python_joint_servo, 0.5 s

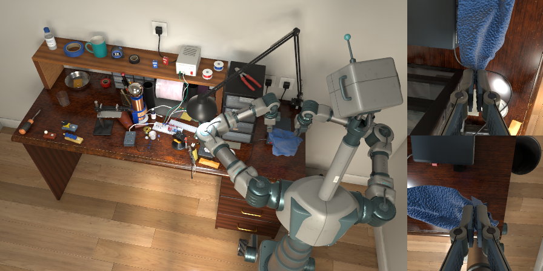R joints 106 9 -83 93 89 -95 78, 488 57 205, 18 2 -98, 9 -100 0, 2. L joints 95 50 -70 112 93 -97 -27, 489 193 203, 13 -15 -98, -99 -4 -12, 2. Torso joints 256. Base. Camera -686 367 1560, 62 8 -78, 17 -98 3
right.servo_j([1.844, 0.165, -1.454, 1.625, 1.545, -1.663, 1.365])
right.gripper.move(0.002)
left.servo_j([1.655, 0.869, -1.221, 1.949, 1.615, -1.686, -0.465])
left.gripper.move(0.002)
torso.move(0.256)
base.move(0.000, 0.000, 0.000)

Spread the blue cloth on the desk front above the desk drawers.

right.servo_j([1.757, 0.196, -1.506, 1.766, 1.467, -1.612, 1.472])
right.gripper.move(0.000)
left.servo_j([1.544, 0.946, -1.252, 2.114, 1.515, -1.591, -0.399])
left.gripper.move(0.000)
